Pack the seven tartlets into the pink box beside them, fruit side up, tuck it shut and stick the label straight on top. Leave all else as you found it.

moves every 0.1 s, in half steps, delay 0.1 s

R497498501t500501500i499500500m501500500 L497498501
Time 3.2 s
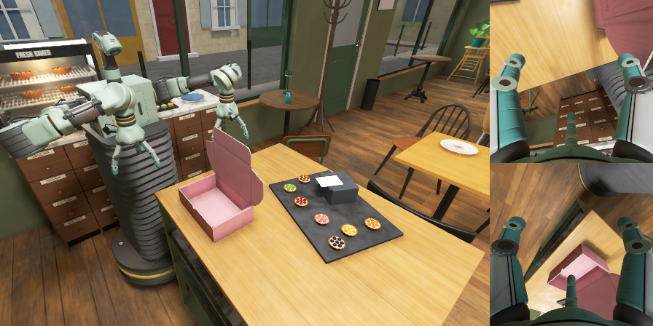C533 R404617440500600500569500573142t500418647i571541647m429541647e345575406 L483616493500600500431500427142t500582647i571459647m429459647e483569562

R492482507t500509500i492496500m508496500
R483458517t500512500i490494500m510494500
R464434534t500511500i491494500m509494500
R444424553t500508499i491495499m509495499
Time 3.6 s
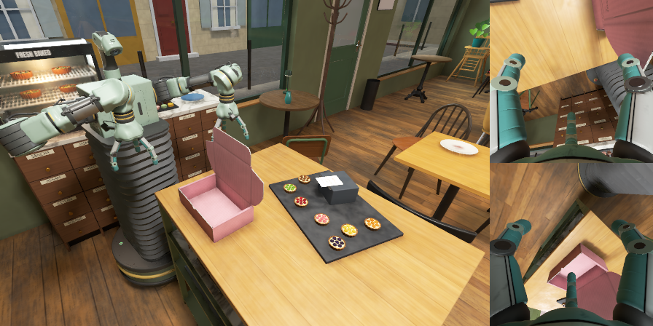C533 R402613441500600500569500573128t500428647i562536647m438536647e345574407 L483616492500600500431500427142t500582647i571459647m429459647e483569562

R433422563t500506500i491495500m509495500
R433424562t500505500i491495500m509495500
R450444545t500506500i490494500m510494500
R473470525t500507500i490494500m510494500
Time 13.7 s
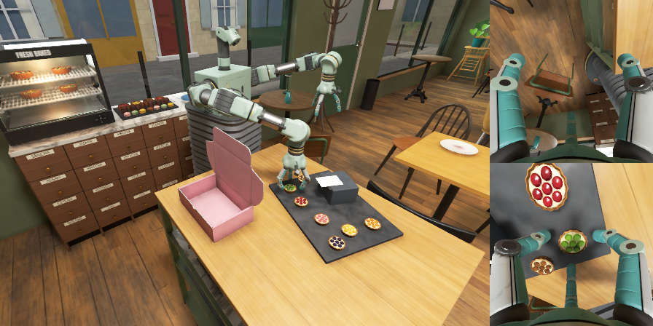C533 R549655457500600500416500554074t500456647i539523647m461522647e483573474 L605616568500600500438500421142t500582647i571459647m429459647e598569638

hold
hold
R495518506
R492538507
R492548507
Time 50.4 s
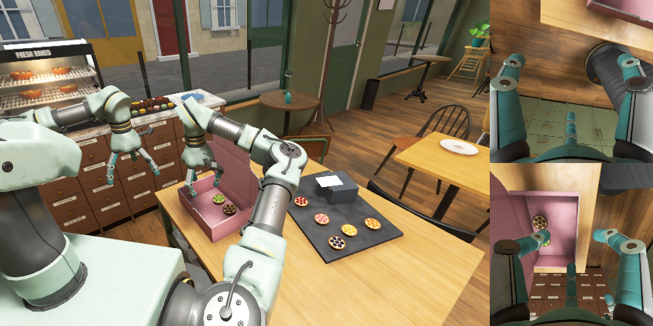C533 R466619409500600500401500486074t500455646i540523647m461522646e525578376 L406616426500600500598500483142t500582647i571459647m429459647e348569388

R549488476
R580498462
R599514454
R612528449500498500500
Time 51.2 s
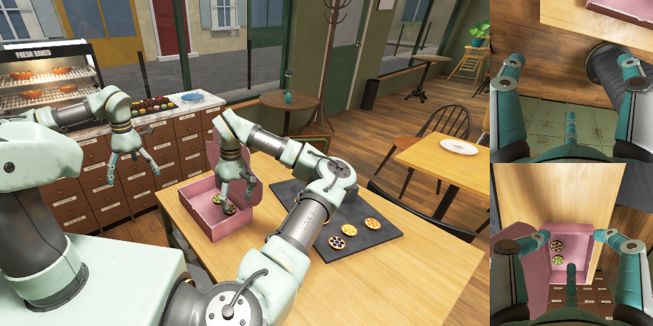C533 R494624397500600501401500485074t500455646i540523647m461522646e552583362 L406616426500600500598500483142t500582647i571459647m429459647e348569388

R613530452500494500500
R616528455500492500500
R617526462500490500500
R619530481500490500500
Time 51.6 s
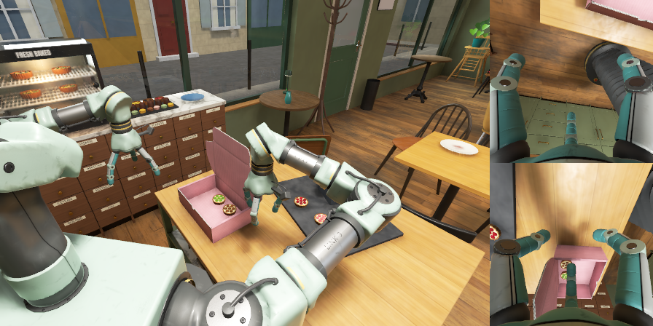C533 R515630388500600500402500481074t500455646i540523647m461522646e568587345 L406616426500600500598500483142t500582647i571459647m429459647e348569388

R619534501500490500500
R619536514500492500500
R618536518501494498500
R619536520501496498500
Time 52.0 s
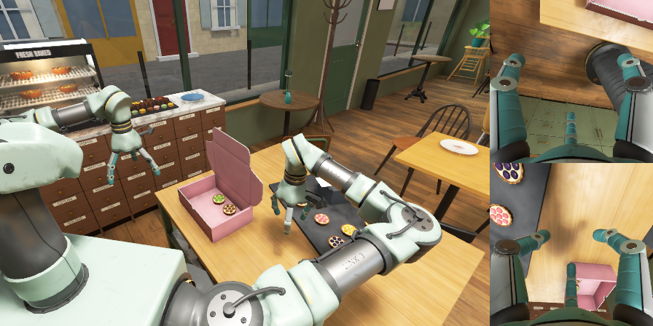C533 R537636387499600500403499475074t500455646i540523647m461522646e577589330 L406616426500600500598500483142t500582647i571459647m429459647e348569388

R619532520501496498500
R620528521501496498500
R620522523501496498500
R620518523501496498500
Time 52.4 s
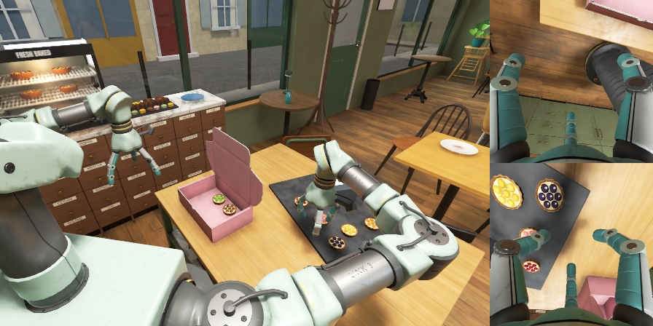C533 R559643391499600500404499472074t500455646i540523647m461522646e580591324 L407616426500600500598500483142t500582647i571459647m429459647e348569388

R620516523
R613520522
R602530519
R571542513
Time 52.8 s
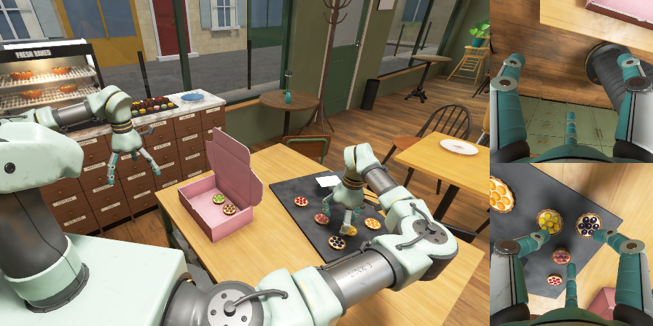C533 R581647396499600500404499471074t500455646i540523647m461522646e580591325 L407616426500600500598500483142t500582647i571459647m429459647e348569388

R540546508
R514534502
R504514500
hold
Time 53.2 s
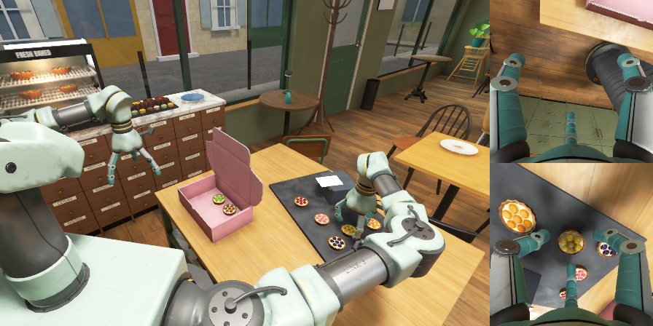C533 R592655398499600500404499471074t500455646i540523647m461522646e578595328 L407616426500600500598500483142t500582647i571459647m429459647e348569388

hold
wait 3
R496496498
R494496499
hold
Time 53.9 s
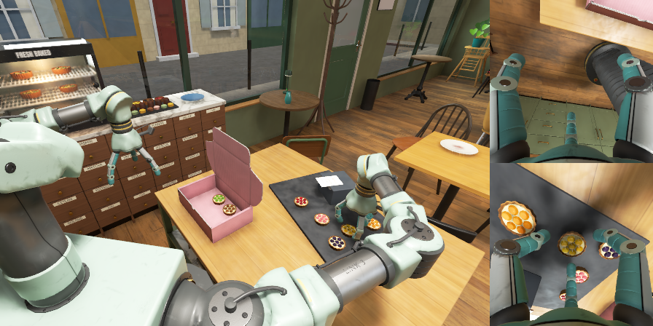C533 R592656398500600500404500471074t500455646i540523647m461522646e578595328 L407616426500600500598500483142t500582647i571459647m429459647e348569388

hold
hold
R494506499t500503500i496498500m503499500
R490518502m504498500
R490528502i497499500m502499500
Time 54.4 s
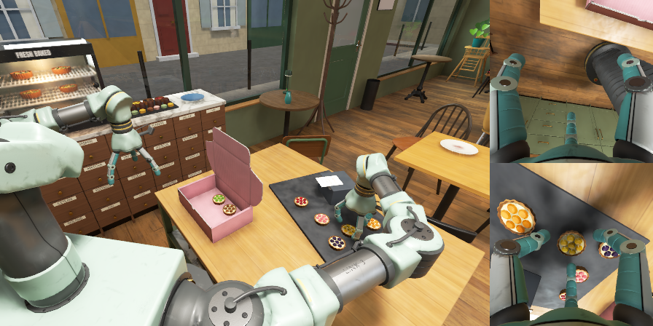C533 R591656399500600500404500471071t500456646i538522647m462522646e578596329 L407616426500600500598500483142t500582647i571459647m429459647e348569388

R493528501t500503500i497498500m503498500
R496518498t500506499i493495498m507496499
Rt500500501i500499500m500500501
Rt500499500
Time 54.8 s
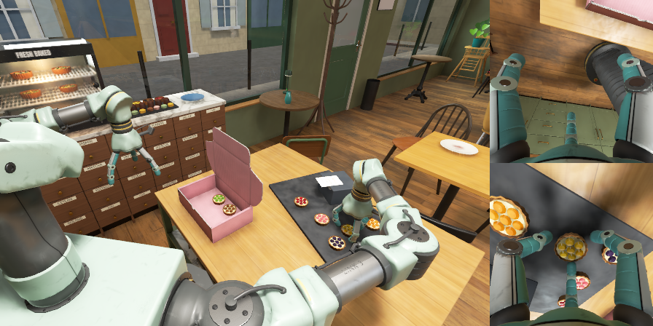C533 R590661399500600500404500471063t500460646i534520646m466520646e578598329 L407616426500600500598500483142t500582647i571459647m429459647e348569388

Rm496502501
Rt500499500i503502501
R498498499t500504500i496498500m504498500
Rt500512500i490494500m510494500
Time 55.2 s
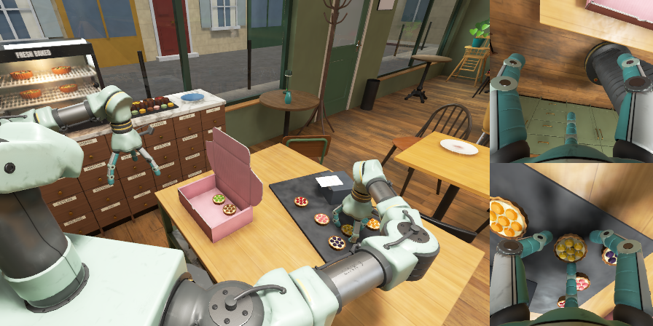C533 R590661399500600500404500471066t500459646i535520647m465521647e578598329 L407616426500600500598500483142t500582647i571459647m429459647e348569388

Rm510494500
Rt500503500i495498499m504497499
Rt500504499i494497498m508495497
Rt500504498
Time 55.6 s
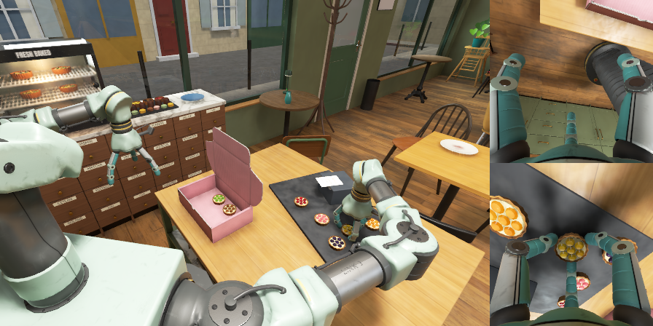C533 R590661399500600500404500471050t500467647i528516646m471517647e578598329 L406616426500600500598500483142t500582647i571459647m429459647e348569388

Rt500506498i493496498m508495497
Rm508495498
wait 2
Rm507496498
hold
R496492498
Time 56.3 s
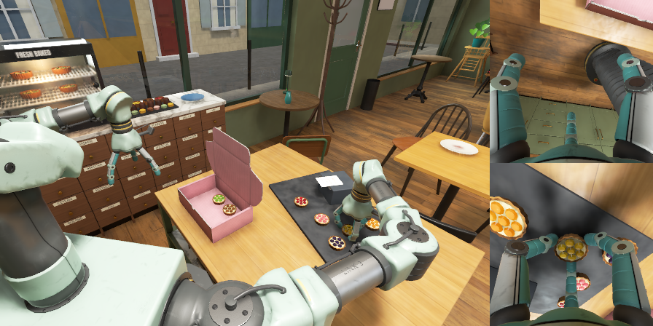C533 R590661399500600500404500471046t500469646i527515646m473516646e578598329 L407616426500600500598500483142t500582647i571459647m429459647e348569388

R493470497
R481444493
R449432487
R415436480
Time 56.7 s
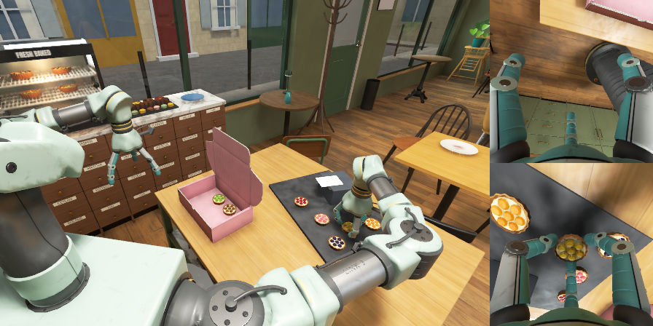C533 R587654398500600501404500471046t500469646i527515646m473515646e579595327 L407616426500600500598500483142t500582647i571459647m429459647e348569388

R388450474498500499500
R378464473
R374476472498502499500
R372480471498504499500
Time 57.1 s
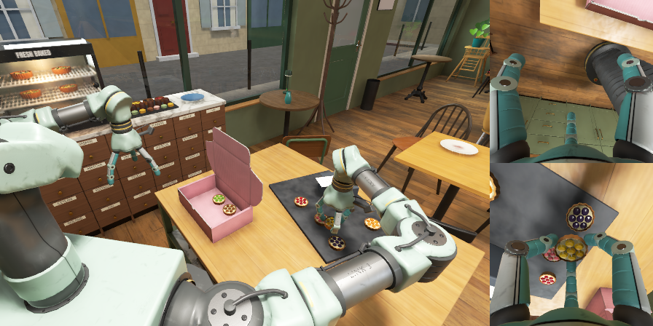C533 R566647394501600500404501471046t500469646i527515646m473515646e580592325 L406616426500600500598500483142t500582647i571459647m429459647e348569388

R372480471496504500500
R374476472496504500500
R374472472496504498500
R376470473496506498500
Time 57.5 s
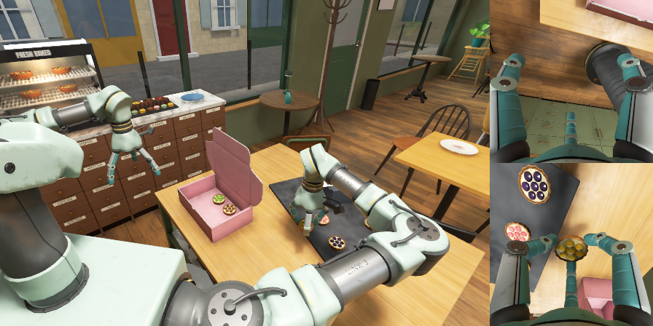C533 R546644389502600498404501473045t500469646i527515646m473515646e579592328 L407616426500600500598500483142t500582647i571459647m429459647e348569388

R374466476495506497500
R374464485495506497500t500505499i495497499m505496499
R374462500495508496500
R376466515494510495500
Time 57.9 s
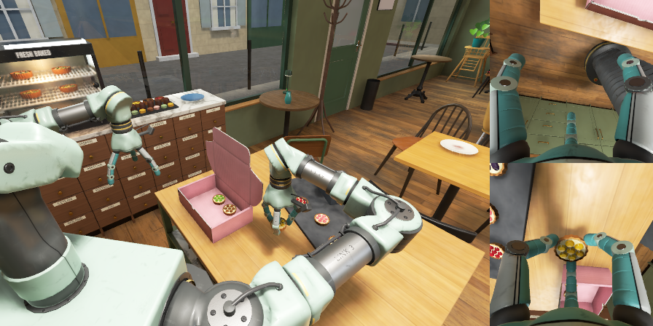C533 R524638386504600496403503477045t500469646i527515646m473515646e573591339 L406616426500600500598500483142t500582647i571459647m429459647e348569388

R379480532492510494500
R381494546491510496500
R390502561494508495500
R401500575495508496500
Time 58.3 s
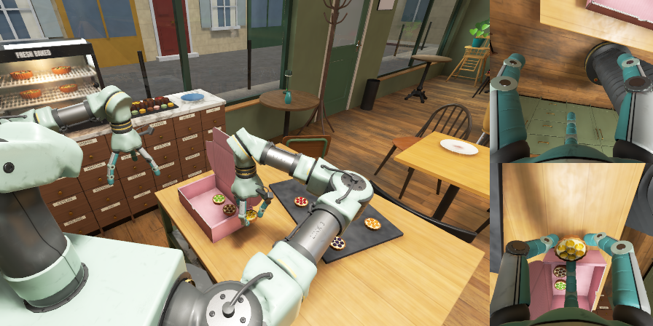C533 R502635392508599490402506483045t500470646i527515646m473515646e557588357 L406616426500600500598500483142t500582647i571459647m429459647e348569388

R414492590497506496500
R428490597498506499500
R447500590
R463516573
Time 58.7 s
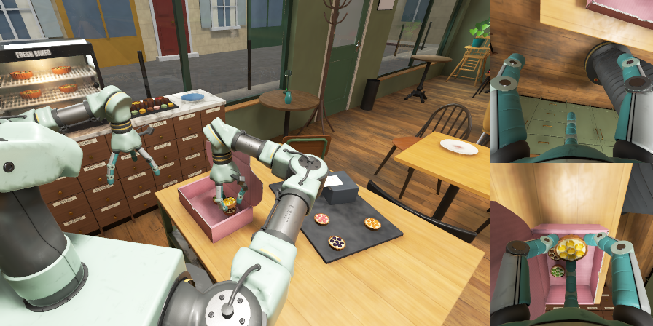C533 R486635409509599487401508487045t500470646i527515646m473515646e537585371 L406616426500600500598500483142t500582647i571459647m429459647e348569388

R481520544
R493512519
hold
hold
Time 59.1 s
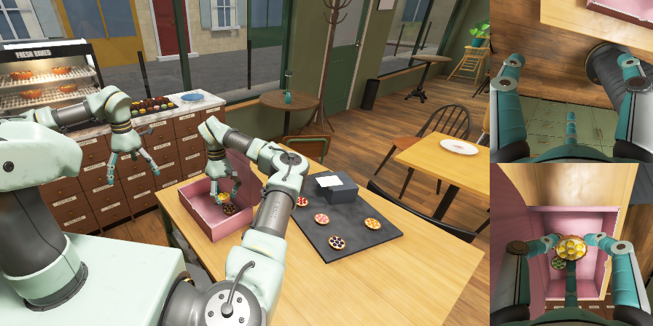C533 R482638417509599487401508487045t500470646i527515646m473515646e527586375 L406616426500600500598500483142t500582647i571459647m429459647e348569388

hold
hold
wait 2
R504498497
R506498496
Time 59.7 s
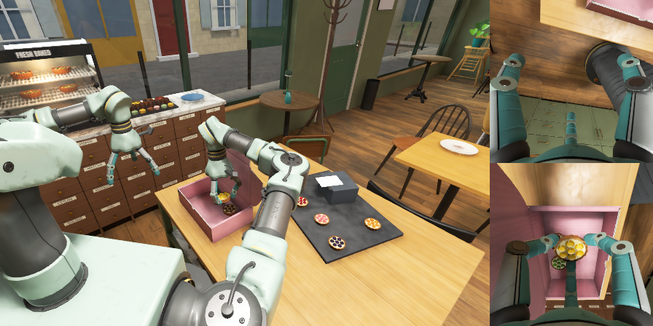C533 R482638417509599487401507487045t500470646i527515646m473515646e528586375 L406616426500600500598500483142t500582647i571459647m429459647e348569388

hold
hold
hold
R501524494500498500500
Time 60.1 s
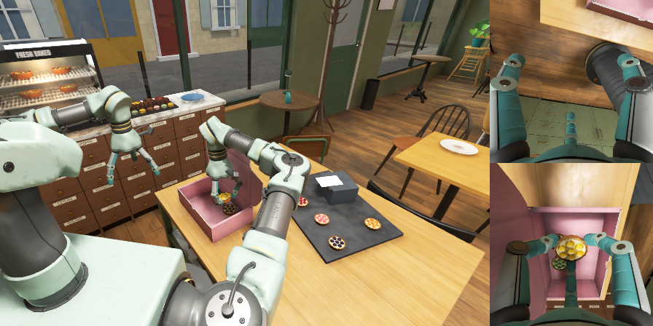C533 R483638417509599488401507487045t500470646i527515646m473515646e528586375 L406616426500600500598500483142t500582647i571459647m429459647e348569388

R502552490e504548502
R506580487500498500500
R507586486500498500500
R506580487i495496498m506497498
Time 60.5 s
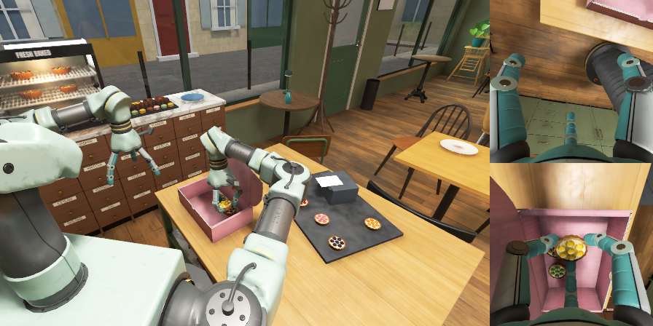C533 R483648415509599487401507486045t500470646i527515646m473515646e529592375 L406616426500600500598500483142t500582647i571459647m429459647e348569388

R506568487500498500500
R504552491
R506538492
R503520495
